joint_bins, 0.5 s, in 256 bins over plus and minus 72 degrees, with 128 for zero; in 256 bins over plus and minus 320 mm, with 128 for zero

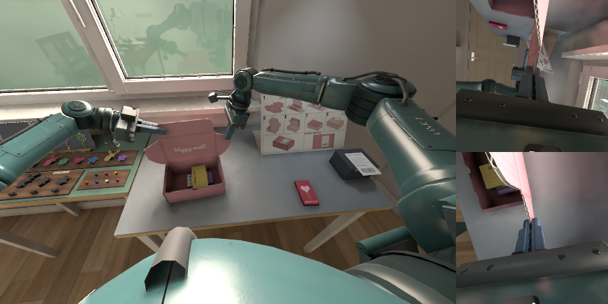R joints 91 34 -95 77 101 -73 -46, 562 -142 178, 5 25 -97, 100 -5 4, 2. L joints 70 35 -69 67 134 -66 99, 572 78 240, -1 -91 -41, 100 -5 8, 2. Torso joints 409. Base. Head -15 45. Camera 108 -21 559, 68 -18 -71, -26 -97 0

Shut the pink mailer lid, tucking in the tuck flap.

128 128 128 127 128 128 128 7 102 144 144 165 116 168 72 7 128 128 128 128 128 128
